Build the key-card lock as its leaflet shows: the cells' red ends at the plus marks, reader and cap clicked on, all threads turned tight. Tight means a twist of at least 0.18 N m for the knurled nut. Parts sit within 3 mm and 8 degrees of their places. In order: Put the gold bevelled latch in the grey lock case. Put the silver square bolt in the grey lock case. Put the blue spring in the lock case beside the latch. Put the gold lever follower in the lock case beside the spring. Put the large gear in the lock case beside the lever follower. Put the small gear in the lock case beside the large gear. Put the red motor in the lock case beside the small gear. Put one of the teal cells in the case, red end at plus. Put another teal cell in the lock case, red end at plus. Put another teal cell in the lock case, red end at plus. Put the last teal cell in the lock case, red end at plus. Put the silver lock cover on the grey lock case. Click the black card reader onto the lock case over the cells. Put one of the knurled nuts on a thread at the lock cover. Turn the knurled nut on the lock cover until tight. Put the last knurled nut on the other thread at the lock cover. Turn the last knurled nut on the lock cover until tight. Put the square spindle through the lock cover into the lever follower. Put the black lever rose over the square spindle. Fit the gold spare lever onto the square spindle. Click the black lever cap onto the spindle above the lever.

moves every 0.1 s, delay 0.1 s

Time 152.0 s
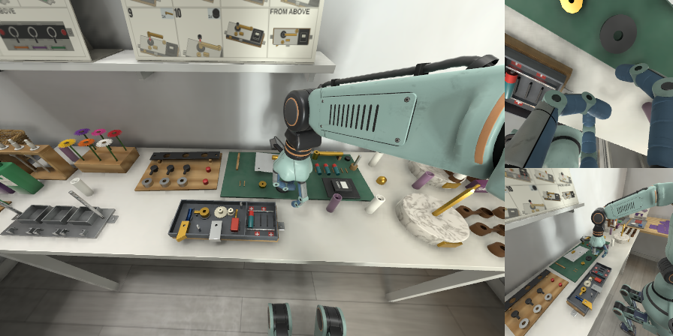C545 R529599328496600501600504498053t500518619i537521647m463522647e552512249 E503545

R545505532502501501500
R544505532t500499502
R541506533
R536506532t500500498
R532505531500501499500
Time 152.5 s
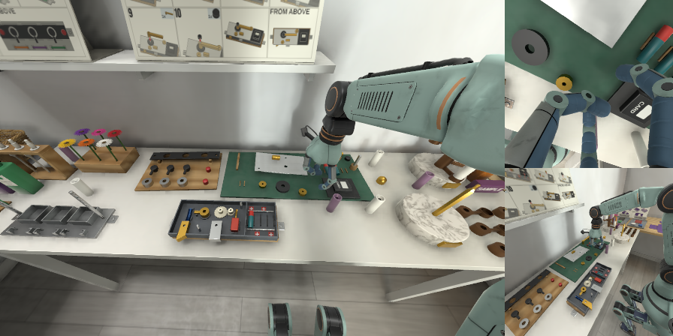C545 R552602346494600502600506497052t500517622i537522647m463522647e554517262 E503545

R527505528500501498500t500500498
R521505526499501497500t500500498
R515505521499500497500t500500499
R510505516499500497500
R505503508
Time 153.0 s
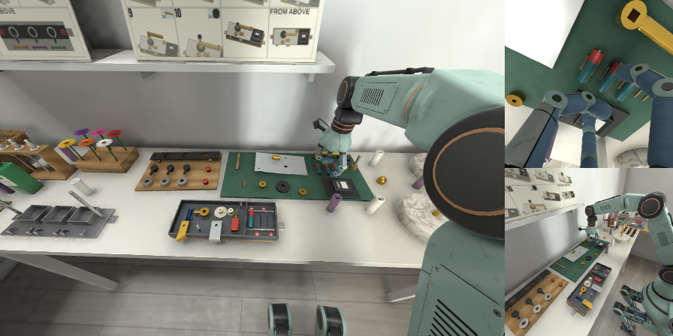C545 R565604359498600500600502496053t500517618i537522647m463522647e557526275 E503545

R501501503500500499500
Rt500500501
hold
Rt500500502i499499500m501499500
hold
Rt500500502
hold
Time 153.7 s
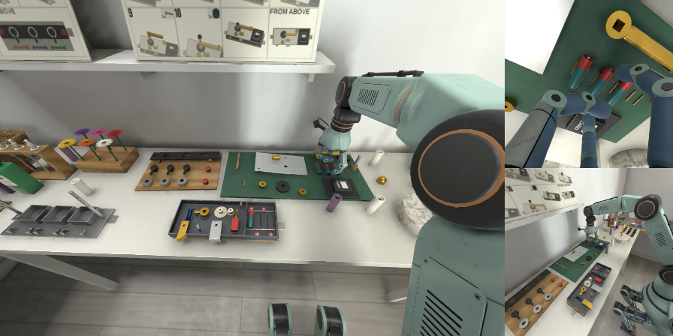C545 R565605361499600500600501496052t500518621i537521647m464521647e557526276 E503545

hold
Rt500500498
hold
hold
Rt500500499
Rt500500499
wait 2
R499502501500499499500
R499504501t500500501
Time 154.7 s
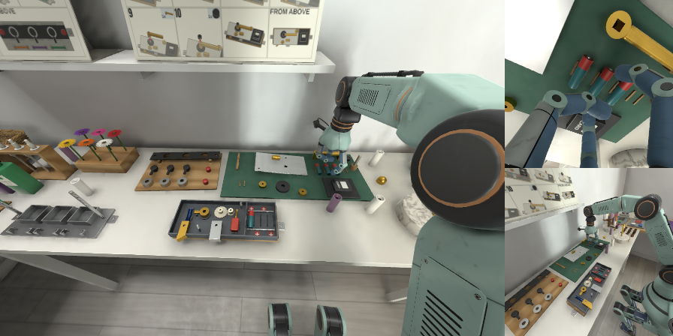C545 R565605361500600500600500496051t500518619i536521647m464521647e557526276 E503545

R499507501
R500508500
R500508500t500500502
R500507500
R500506500t500499502
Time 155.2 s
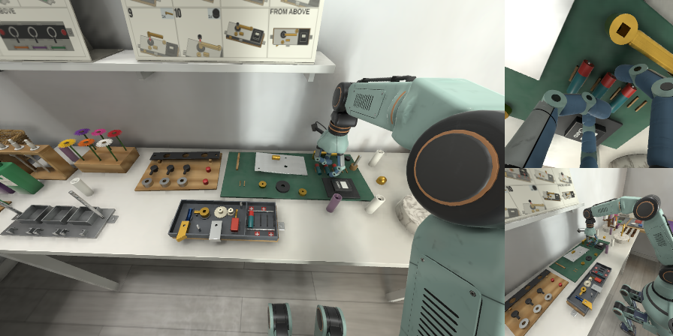C545 R565609361500600500600500497051t500518621i536521647m464521647e557527277 E503545

R500504500
Rt500500498
hold
Rt500500498m499500500
Rt500500499m498500500
Rt500500499i491495500
Rm509494500
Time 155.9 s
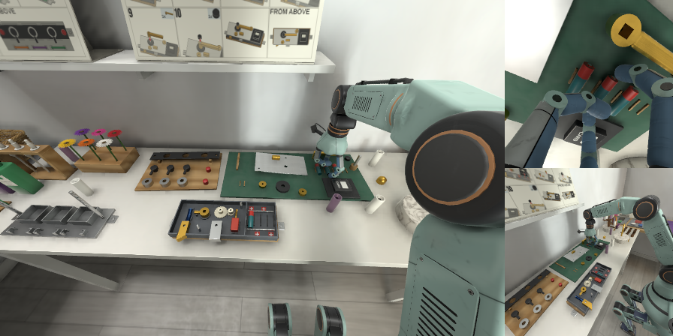C545 R565610361500600499600500497050t500517619i535520647m465521647e557527277 E503545

Ri491495500m509495501
Ri492496500
Rt500500501i490495499
Ri489495498
Rt500500501
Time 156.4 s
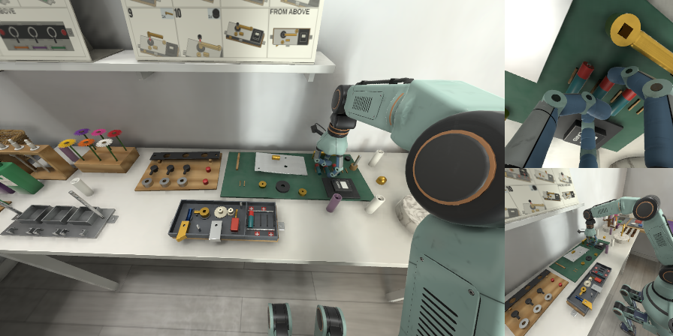C545 R565610361500600500600500497042t500517619i529515648m467517648e557527277 E503545

Rt500500502i491497499
Ri493499499m508498499
Rt500500502m508498498
hold
hold
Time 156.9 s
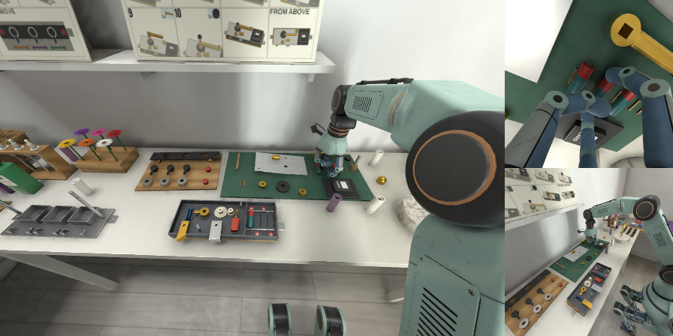C545 R565610361500600500600500497041t500517622i528514648m467516648e557527277 E503545

hold
R500499500
R500496500
R500493500
R500491500500499500500
R499490497501497500500
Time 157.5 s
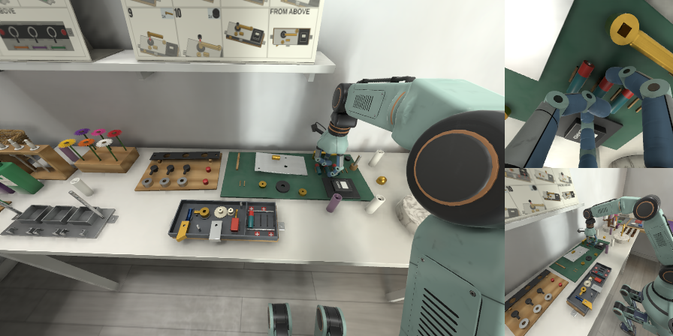C545 R565608361500600500600500497041t500518622i528514648m467516648e557527277 E503545

R497490492501493501500
R495490488501488502500
R493491485501483501500
R490492482502477501500
R487493480502472501500
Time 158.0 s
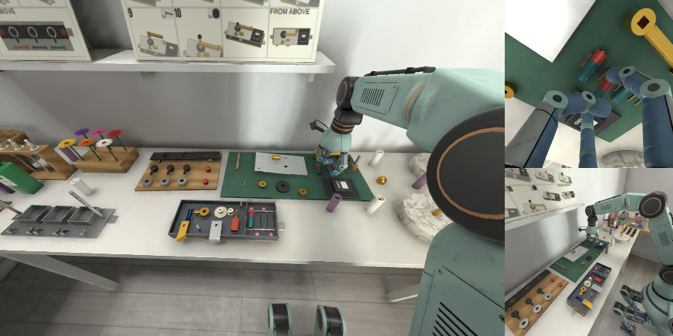C545 R562602355498600502598501519041t500518622i528514648m467516648e556521268 E503545

R484493478501467500500
R480493478500463499500
R478493477500461499500
R476494476500458499500
R474494475500455498500
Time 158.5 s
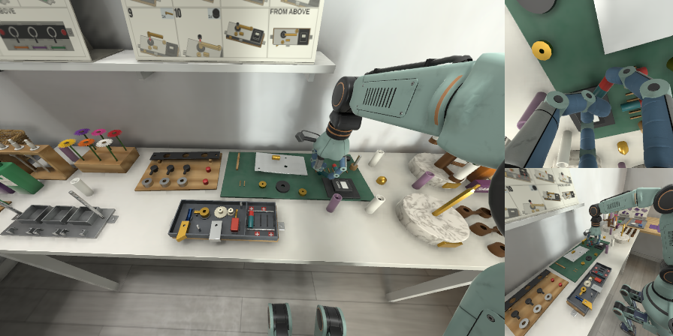C545 R552599343497600503565499576041t500517622i528514648m467516648e553514256 E503545

R472495475499453498500
R471495475498453499500
R471496475498453499500
R470497475498453500500
R470497476498453500500
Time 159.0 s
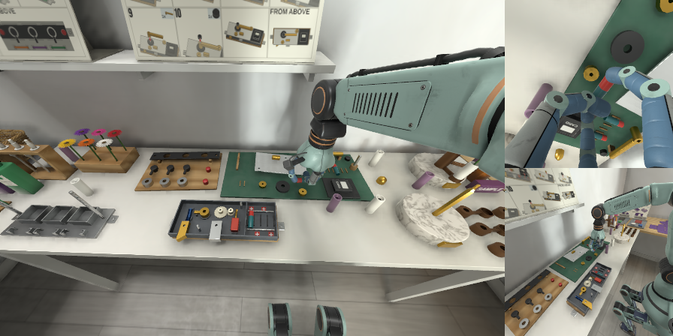C545 R537596329499600501483499598041t500518622i528514648m467516648e553511246 E503545

R470498477497455501500
R471499478497457501500
R473501479496460501500
R474501480496462502500
R475503481496465503500
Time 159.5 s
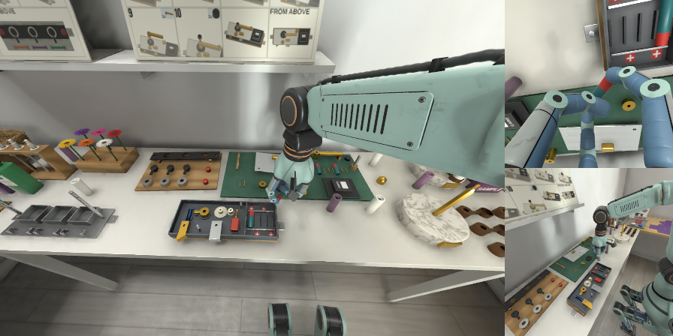C545 R521596317500600495416503555041t500518622i529514648m467516648e553510243 E503545

R477504483496470503500
R480504486495475502500
R483504488495480502500
R486504490496486502500
R490503493497492502500
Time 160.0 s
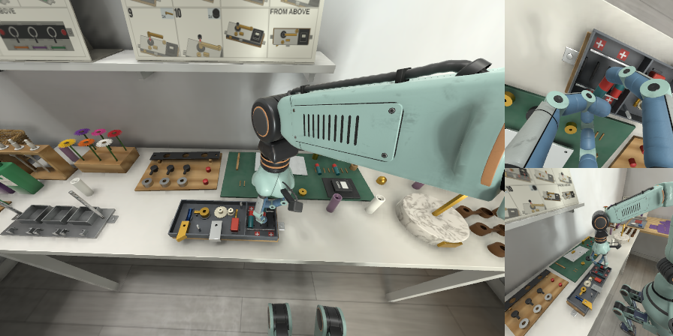C545 R510598308500599488400501508041t500517622i529514648m467516648e552510245 E503545

R495502496498496501500
hold
hold
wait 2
R500501500
R499502499500501500500
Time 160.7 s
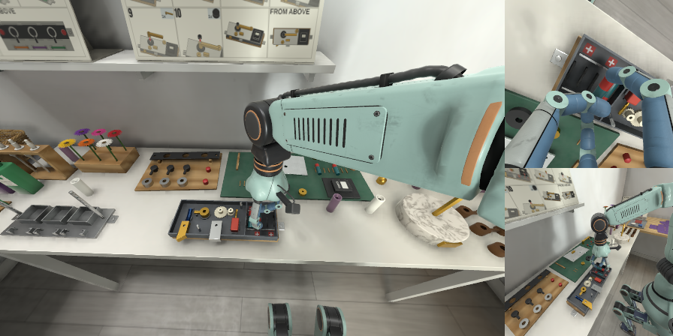C545 R508599307500599485400500503041t500518622i529514648m467516648e551511245 E503545

R499504499
R500504499500501500500
R500504500
R500504500
R500505500
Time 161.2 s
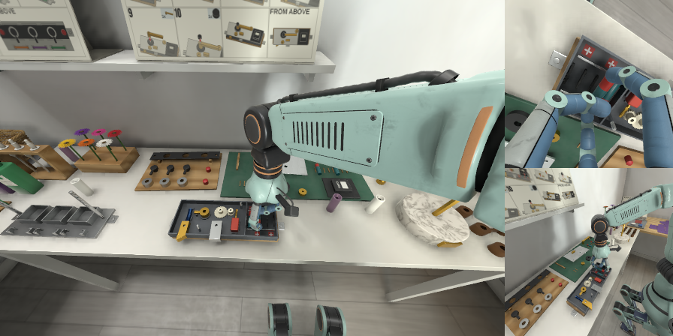C545 R508601306500599485400500504041t500518622i528514648m467516648e551511246 E503545

R500505499
R500504500
R500502502
R500502503501500500500t500499498
Rm506499499
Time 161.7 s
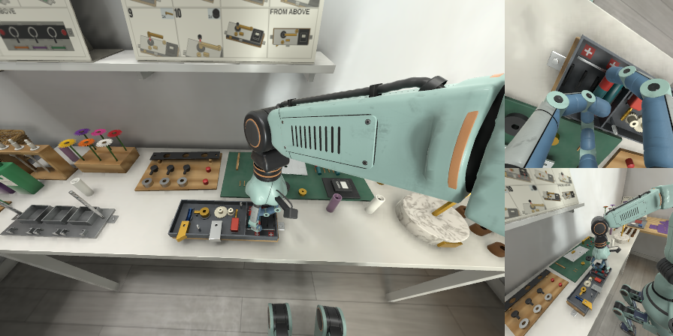C545 R508602307500599486400500504041t500517622i529514649m468516647e551511246 E503545

R500502501503500500500t500500498i491499498
R500503499507500500500t500500498
R500503498508500500500
R500502498506500500500m505500500
R500501499504500499500
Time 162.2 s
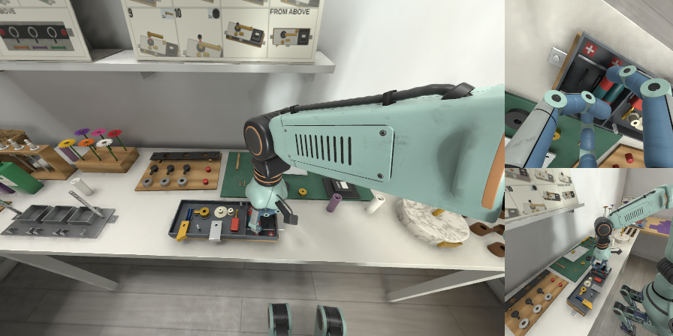C545 R508603307499600496400500504041t500517619i529514649m468516647e553510242 E503545

R500501499
hold
Rt500500502
hold
Rt500500503i510506500m492505500
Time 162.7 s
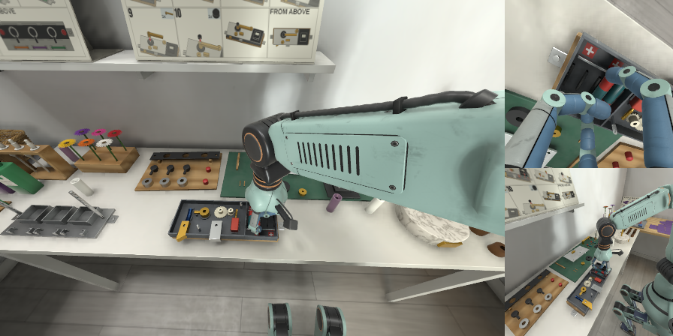C545 R508603307500600498400500504041t500517620i528514648m467516648e554509241 E503545

Rt500500501m489506500
Rt500501498i511506500m489506499
Ri508505499m497503499
Ri502501499m499502499
Rt500500499i500501500m501500500
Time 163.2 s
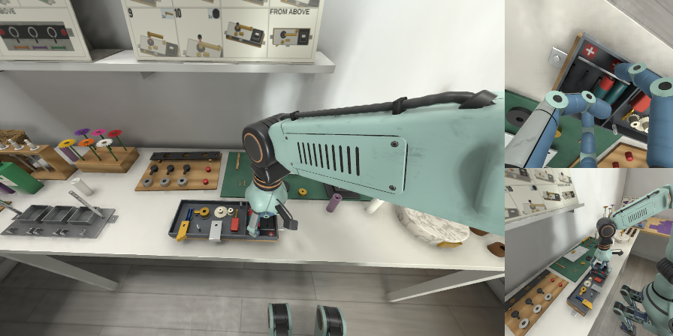C545 R508603307500600498400500504055t500518619i538521647m461521647e554509241 E503545

Ri498500500m502499500
Ri498499501m504497501
Ri499499500m502498500
Ri500500499m501500500
Rt500500501m499502499
Ri501501499
Rt500500502
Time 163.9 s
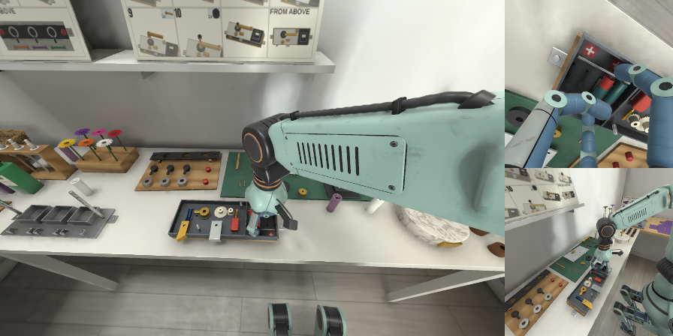C545 R508604307500600498400500504052t500518619i537521647m463521647e554509241 E503545

R500499500
R500497500t500500502i500501500
R500494500
R500492500
R504491503t500500498
R511492508
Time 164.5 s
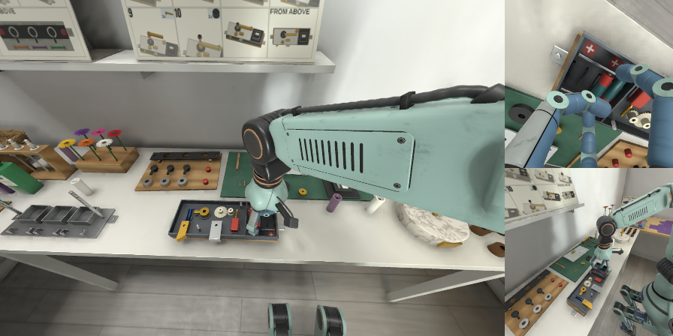C545 R508601307500600498400500504053t500518622i537522647m462521647e555509240 E503545

R518494514
R525496519t500500498
R530497523501500501500t500500499
R534499527
R537502530501500500500
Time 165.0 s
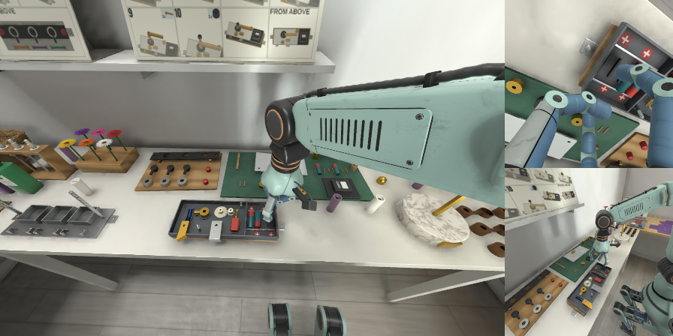C545 R521598316499600499400499504053t500518618i537522647m462521647e554510242 E503545

R538504533
R540505535502500500500t500500501
R541506536
R540507536t500500502
R539508536502499499500
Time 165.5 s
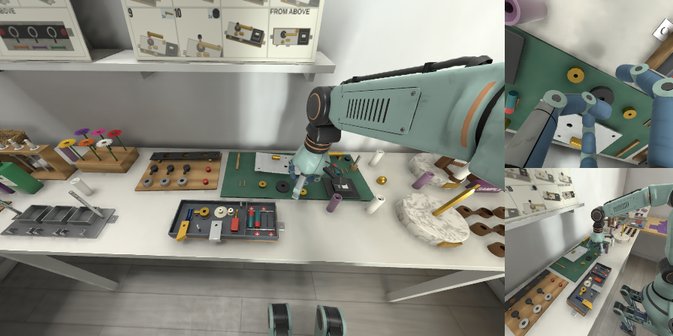C545 R542600335497600500400497504053t500518619i537522647m462521647e553514254 E503545

R537508535t500499502
R534506534t500499502
R530505533t500500501
R525504529500500498500t500500498
R520503525
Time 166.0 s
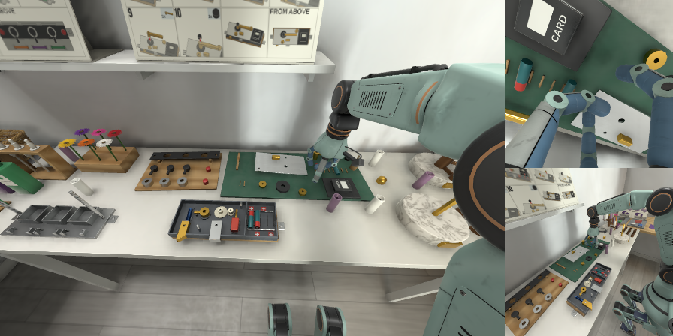C545 R560604353498600501400498503053t500517622i537522647m462521647e556522270 E503545

R515501521500500498500t500500498
R509500514t500500498
hold
hold
R500500500
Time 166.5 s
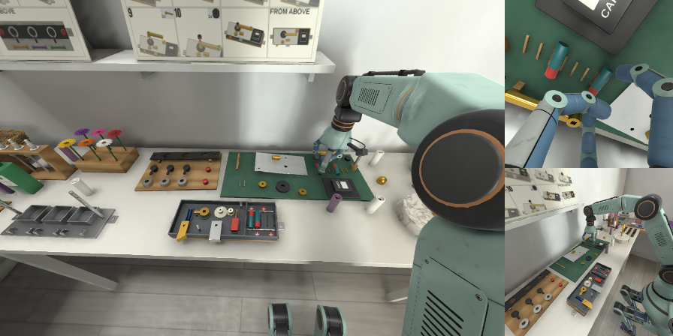C545 R566604361500600500400500503053t500517618i537522647m462521647e557526276 E503545

hold
Rt500500501i499499500m502499500
hold
Rt500500502
hold
Rt500500502
Rt500500502
Rt500500501
Rt500500498
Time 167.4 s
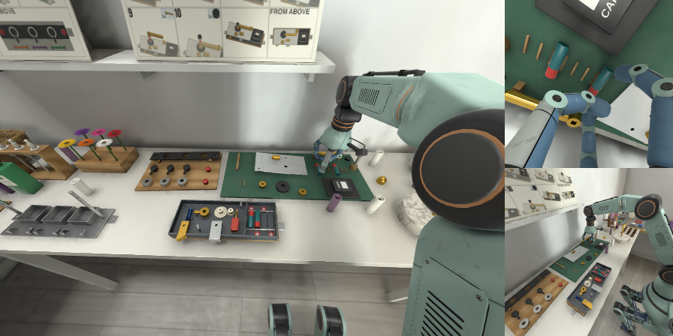C545 R566604361500600500400500503051t500517620i536521647m464520647e557526276 E503545

hold
Rt500500498
Rt500500498
Rt500500499
hold
R500501501
R500503502499500500500
R500506502499500501500t500500501
R500509500
R500510499
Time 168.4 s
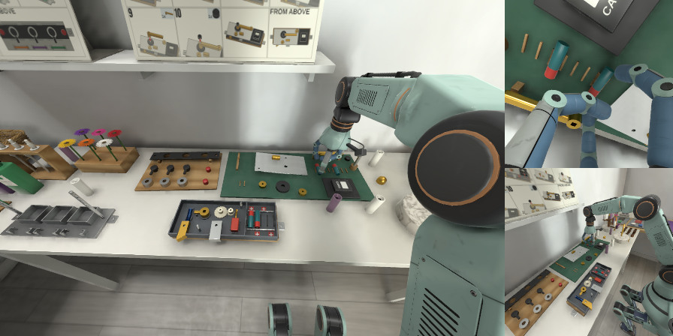C545 R566606362499600500400499503051t500517619i536521647m464520647e558527277 E503545

R500509500t500500502
R500508500
R500505500t500500502
R500503500
Rt500500498
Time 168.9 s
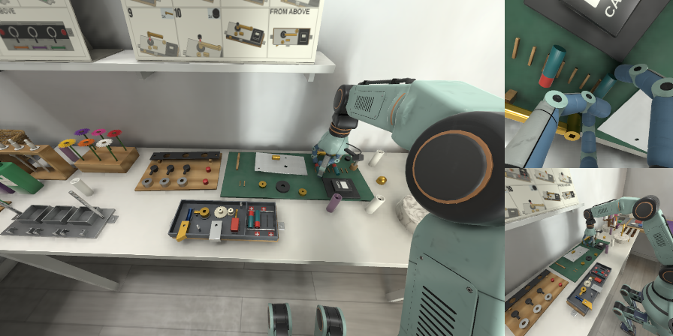C545 R566610362499600500400499503051t500517622i536521647m464520647e558528278 E503545

hold
hold
Rt500500498i491495500m509495500
Rt500500499
Ri491495500m509495500
Ri490495499m510495499
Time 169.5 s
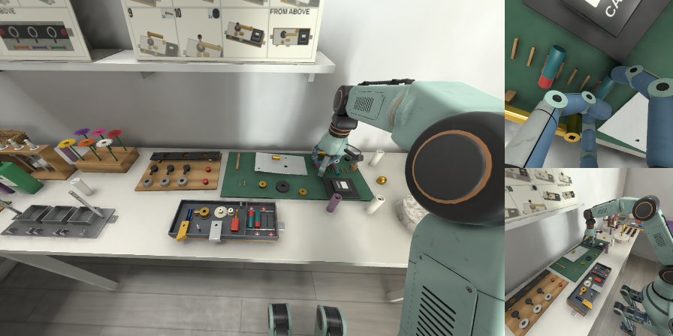C545 R566610362499600500400499503044t500517618i532518647m469517647e558528278 E503545

Ri489495499m511495499
Rt500500501m511496499
hold
Rt500500501i489497498
Rt500500502
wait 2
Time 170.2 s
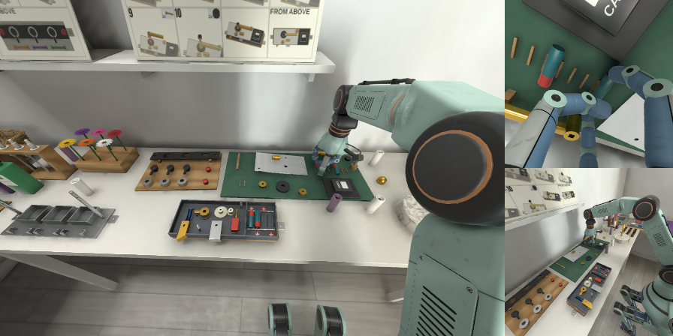C545 R566610362499600500400499503042t500518621i531517648m469516649e558527278 E503545

R501499500
R501497500
R501494500
R499491499
R495491493
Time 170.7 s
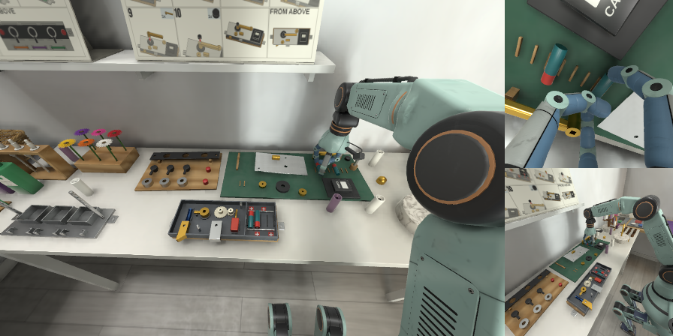C545 R566607361499600500400499503041t500518621i531516648m469515649e557527277 E503545

R490492486501500500500
R485492480501500501500
R481492475501500501500
R475492471501500501500
R471492468
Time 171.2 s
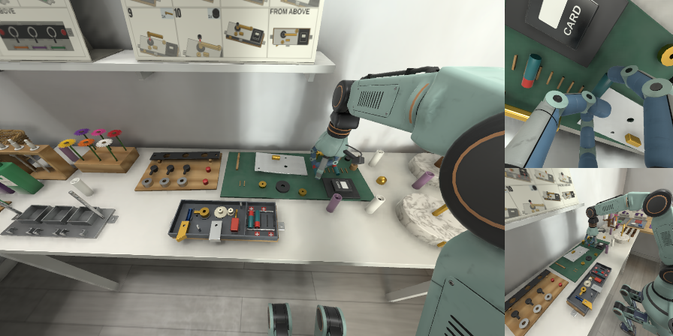C545 R557603350498600502400498503041t500518621i531516648m469515649e554519265 E503545

R468492466501500500500
R466492464
R464492463501500500500
R463493464501500500500
R462494464501500500500
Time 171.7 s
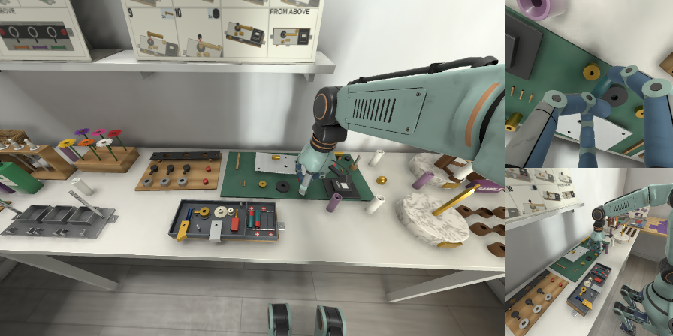C545 R538599330499600505400499503041t500518621i531516648m469515649e553511246 E503545

R463495465502500500500
R465496467502500500500
R466497469503500500500
R469500472503499500500
R473502475503499500500
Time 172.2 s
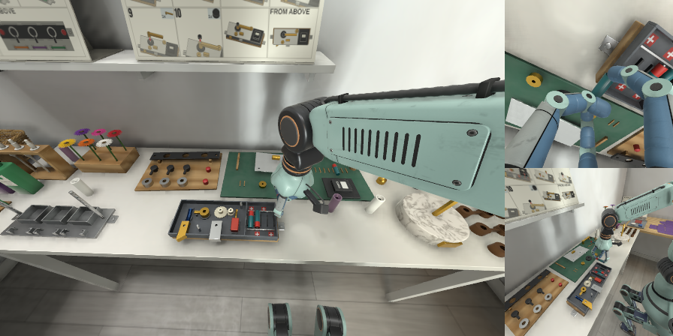C545 R520598313501599511400500503041t500518621i531516648m469515649e558508233 E503545

R479503481502500500500
R485503486502500500500
R491502492
hold
hold
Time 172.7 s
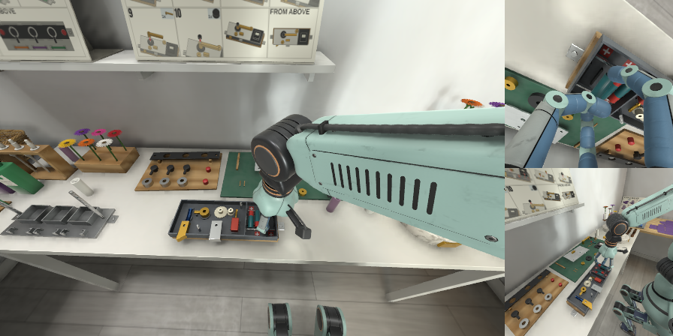C545 R513599306501599514400501502041t500518621i531516648m469515649e561508232 E503545

hold
hold
hold
R499502501
R498504501
R499504501
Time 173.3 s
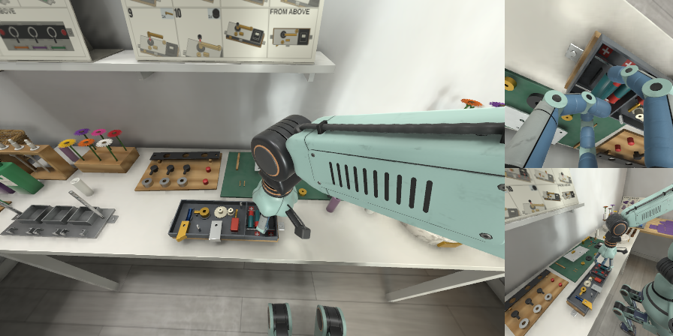C545 R512600307501599514400501502041t500517621i531516648m469515649e560508232 E503545

R500504500
R500504500
R500504500
R500505500
R500504499
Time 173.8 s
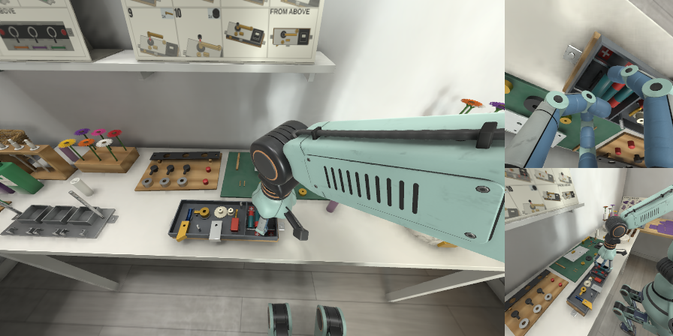C545 R512602307501599514400501502041t500518621i531516648m469515649e559508233 E503545

R500502498
R500502497
R500501498499500500500t500500499
R500502499496500500500
R500503501493500500500
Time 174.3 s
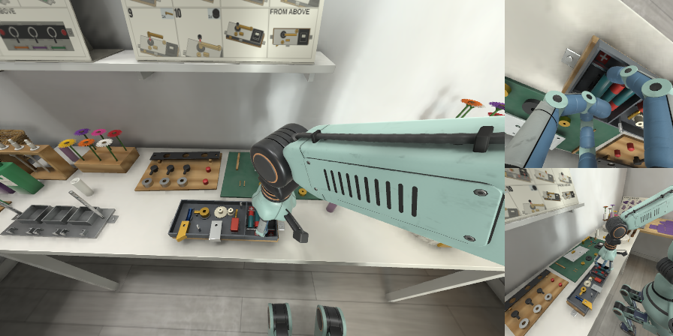C545 R512603306501599511400500503041t500518620i530515648m469514649e559508234 E503545

R500502502492500500500
R500501502494500501500t500499501i491499498
R500501502496500501500
R500500501
hold
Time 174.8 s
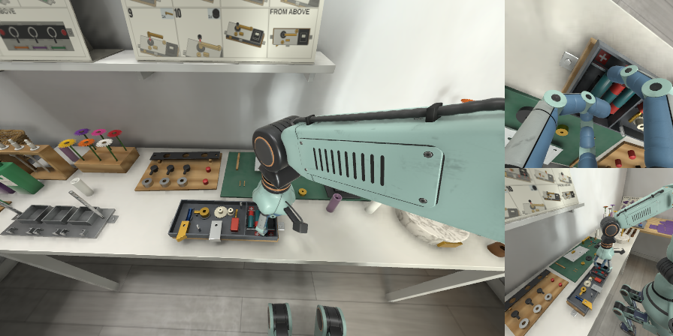C545 R512603306500600502400500502040t500517621i531515648m469514649e556509238 E503545

hold
hold
Rt500501497i511506500m489506500
hold
Ri511506500m489506500
Ri504503499m496504499
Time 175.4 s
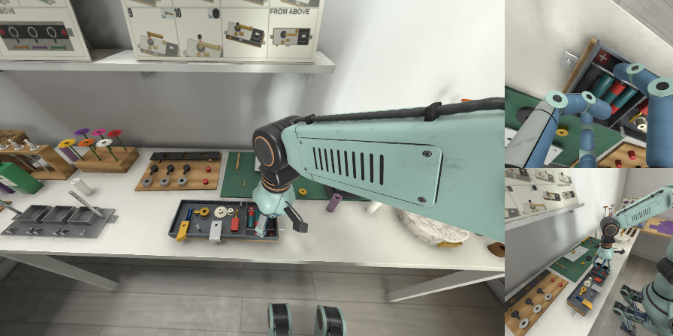C545 R512603307500600502400500503054t500518618i538520648m460519649e556509238 E503545

Ri503503499m501501499
Rt500500501i502502499m504500499
Ri501502499
Ri501500500m502499500
Rt500499501i499499500
Rt500499502i499497502
Ri498496502
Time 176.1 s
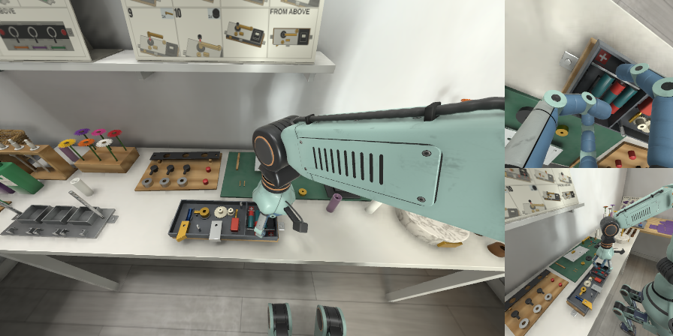C545 R512603306500600502400500503052t500517620i537521647m463520648e556509238 E503545

Rt500500502i499498501
hold
R500498500t500500498i500502499m500501500
R500496500m500501499
R500493500i501502499m500502499
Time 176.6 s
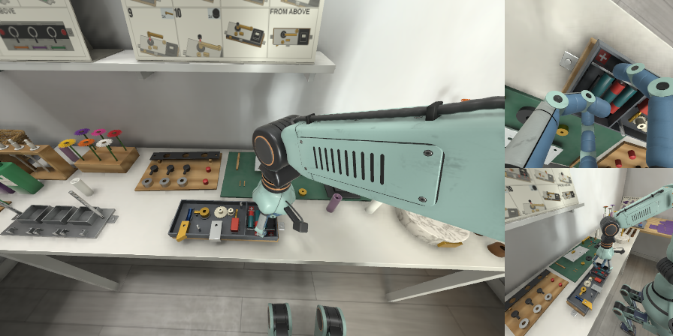C545 R512602306500600502400500503051t500517620i536520648m463520648e556509237 E503545

R501491501500501499500t500500498i501502499
R504491504500504500500
R508493507500507500500
R513495511499514500500
R517496514499521500500t500500501
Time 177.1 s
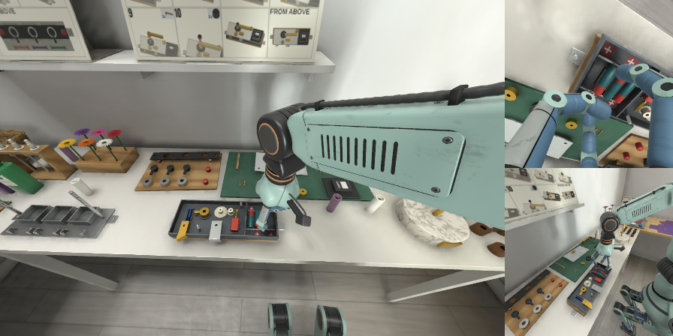C545 R515598309500600501401500515052t500517618i537522647m463521647e556509237 E503545

R521497518500527500500
R523498520500532500500
R525500521500537500500t500500502
R528500523500541500500
R530501525500545500500t500500502
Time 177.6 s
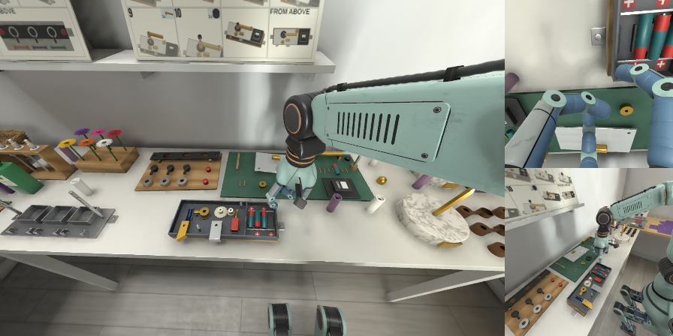C545 R529597320500600500429500571053t500517620i537522647m463522647e554509241 E503545

R530502526500547500500t500500502
R531503527500549499500t500500501
R531504527500550499500t500500498
R532504528501551499500
R532504528501552499500
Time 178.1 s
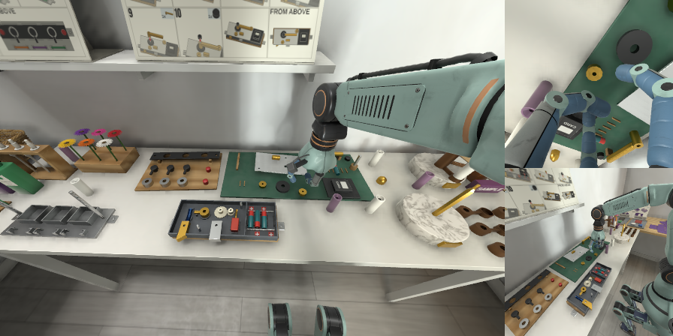C545 R545599335500600499515501599053t500517620i537522647m463522647e553513252 E503545

R531504528501551500500t500500499
R530505527501548500500t500500499
R529505526501546499500
R527505525500543499500
R524505523500539499500
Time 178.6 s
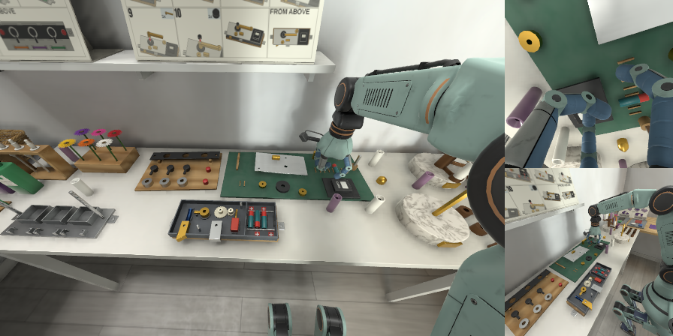C545 R562601350499600499587501550053t500517619i537522647m463522647e556519266 E503545

R523505521501535499500t500500501
R520504518501529499500
R517504516501523499500
R513504513501516500500t500500502
R510503509500511500500
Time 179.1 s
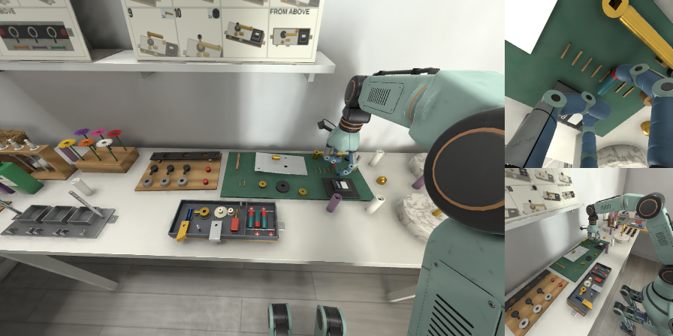C545 R572604360500600500600500502053t500517620i537522647m463522647e559526275 E503545

R505501505t500500502
hold
R500500500t500500498
hold
Ri499499500m501499500
Rt500500499
Rt500500499
hold
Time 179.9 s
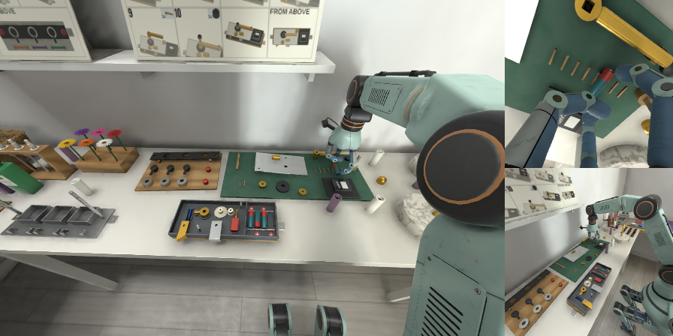C545 R573604361500600500600500498051t500517618i536521647m464521647e560527277 E503545

hold
hold
Rt500500501
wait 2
Rt500500502
hold
Rt500500502
hold
Rt500500498
R501502500501501500500
R501505500501501501500
